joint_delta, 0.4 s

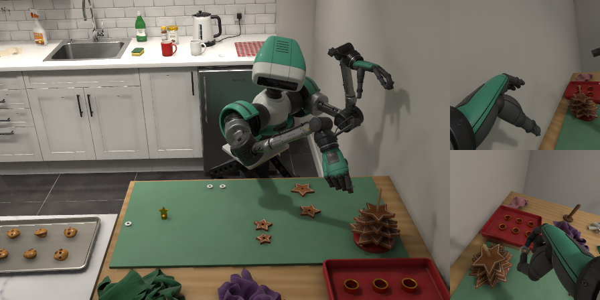R joints 111 43 -61 61 52 -87 68, 716 -377 226, 32 27 -91, 63 -78 0, 7, tips 18 31 106, 18 62 107, 6 44 66, -10 42 59, -21 41 53. L joints 95 -8 -16 102 10 -108 38, 546 3 391, 51 -38 -77, -84 -6 -53, 96, tips 15 12 123, 21 -106 124, 4 -106 125, -12 -107 122, -28 -104 102. Torso joints 167. Base. Camera 1372 -1542 1093, -63 60 -49, 70 71 -3

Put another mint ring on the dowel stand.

R534356498303487570424493t501504498i501496498m500500498r500501499l500501500 L500499500500500500500500t500500500 B500500500
